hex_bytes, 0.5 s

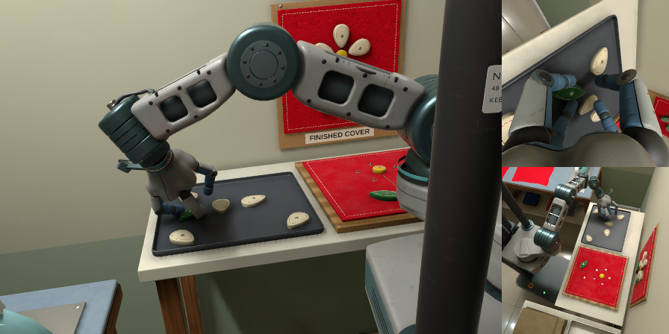R -159 386 786, 20 80 56, 85 -42 30, 52, tips 0 -35 157, 35 0 157, 0 36 156, -34 0 157. Camera 409, -3 38 93, 100 8 0

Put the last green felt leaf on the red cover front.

8189F66BE7EC7E3831B1780080D7FE7F18008018007E980180E8007FA
